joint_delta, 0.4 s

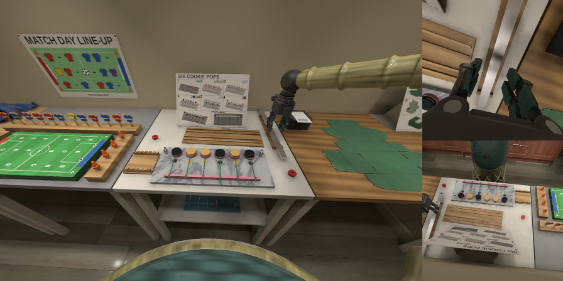R joints 134 43 40 100 -61 -71 37, 754 -308 75, -1 0 -100, 1 -100 0, 53. Torso joints 466. Camera 135 3 503, 75 3 -66, 4 -100 0

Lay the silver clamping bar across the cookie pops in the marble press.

R453459518401519492454500
